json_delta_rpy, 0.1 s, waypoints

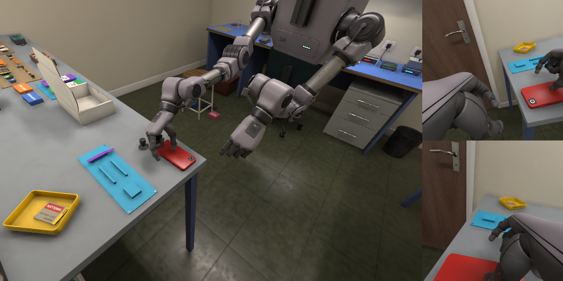R 745 51 38, 2 44 -90, 99 8 6, 35, tips 5 13 124, 24 83 126, 5 43 74, -11 40 66, -27 38 59. L 599 192 90, 17 -33 -93, -90 -43 -1, 12, tips 15 -27 124, 22 -66 125, 5 -43 75, -11 -40 66, -27 -38 59. Base. Camera 932 494 521, -49 -56 -67, -80 60 8

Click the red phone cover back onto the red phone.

{"right": {"position": {"x": -0.8, "y": -3.4, "z": 16.3}, "rotation": {"roll": 0.0, "pitch": -0.7, "yaw": 0.5}, "grip": 0.39, "thumb": {"thumb_x": 7.3, "thumb_y": -2.1, "thumb_z": 1.1}, "index": {"index_x": -0.4, "index_y": 0.8, "index_z": 0.0}, "middle": {"middle_x": 0.0, "middle_y": 0.0, "middle_z": 0.1}, "ring": {"ring_x": -0.2, "ring_y": 0.0, "ring_z": 0.1}, "little": {"little_x": 0.4, "little_y": 0.1, "little_z": 0.1}}, "left": {"position": {"x": 1.4, "y": -0.2, "z": 0.4}, "rotation": {"roll": -0.9, "pitch": 0.0, "yaw": -0.2}, "grip": 0.14, "thumb": {"thumb_x": 0.0, "thumb_y": 0.6, "thumb_z": 0.3}, "index": {"index_x": -0.2, "index_y": 0.0, "index_z": 0.0}, "middle": {"middle_x": 0.0, "middle_y": 0.0, "middle_z": 0.1}, "ring": {"ring_x": -0.3, "ring_y": 0.0, "ring_z": 0.1}, "little": {"little_x": 0.5, "little_y": 0.3, "little_z": 0.4}}}
